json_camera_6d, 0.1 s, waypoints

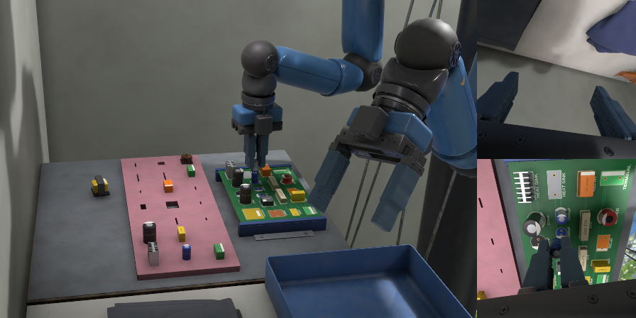R 36 4 1485, -3 91 41, 94 -12 33, 15. L 132 58 825, -46 87 -19, 61 15 -78, 94. Base. Camera 700, 3 -91 -41
{"right": {"position": [0.036, 0.004, 1.485], "rotation": [-0.349, -0.391, 0.852, 0.937, -0.116, 0.330], "gripper": 0.015}, "left": {"position": [0.132, 0.058, 0.825], "rotation": [0.651, 0.469, 0.596, 0.607, 0.149, -0.781], "gripper": 0.094}, "base": [0.000, 0.000, 0.000]}

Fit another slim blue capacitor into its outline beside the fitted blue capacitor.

{"right": {"position": [0.043, 0.034, 1.498], "rotation": [-0.456, -0.377, 0.806, 0.889, -0.160, 0.428], "gripper": 0.012}, "left": {"position": [0.131, 0.059, 0.825], "rotation": [0.651, 0.469, 0.597, 0.607, 0.151, -0.780], "gripper": 0.094}, "base": [0.000, 0.000, 0.000]}
